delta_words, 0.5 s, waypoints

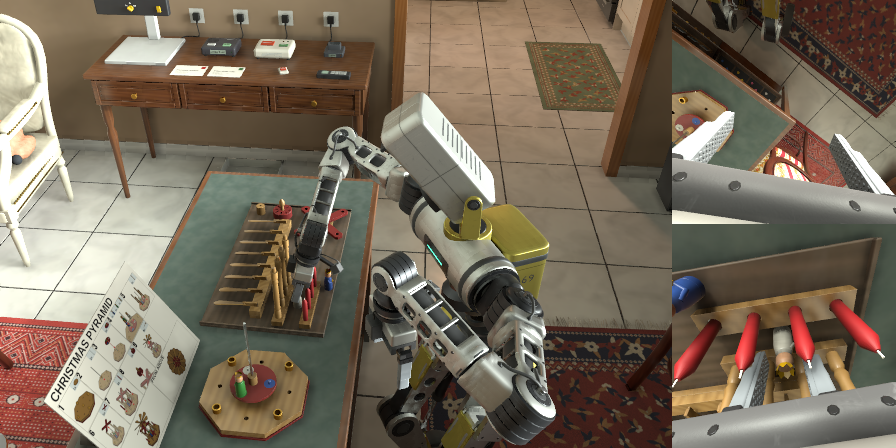R -128 1237 1343, -26 97 2, -7 0 -100, 37. L 85 946 843, 0 100 0, 32 0 -95, 110. Base. Camera 2097, -1 60 80, 100 2 0

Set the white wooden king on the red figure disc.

R up 10 close 37 L right 0 B500500500
